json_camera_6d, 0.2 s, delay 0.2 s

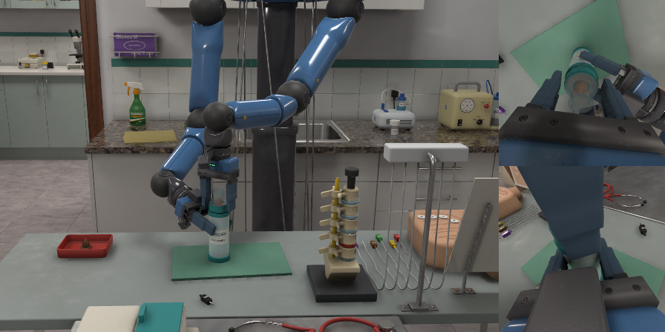R -78 154 1393, 72 47 -51, -65 20 -73, 51. L -79 95 1375, -1 96 28, -87 -14 47, 64. Base. Camera 634, 1 -96 -28
{"right": {"position": [-0.078, 0.154, 1.393], "rotation": [0.238, -0.861, -0.450, -0.648, 0.205, -0.734], "gripper": 0.051}, "left": {"position": [-0.079, 0.095, 1.375], "rotation": [-0.493, 0.236, -0.837, -0.870, -0.142, 0.472], "gripper": 0.064}, "base": [0.000, 0.000, 0.000]}

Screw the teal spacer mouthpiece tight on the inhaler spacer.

{"right": {"position": [-0.078, 0.154, 1.393], "rotation": [0.218, -0.858, -0.465, -0.695, 0.197, -0.691], "gripper": 0.042}, "left": {"position": [-0.078, 0.095, 1.375], "rotation": [0.161, 0.274, -0.948, -0.987, 0.038, -0.157], "gripper": 0.064}, "base": [0.000, 0.000, 0.000]}
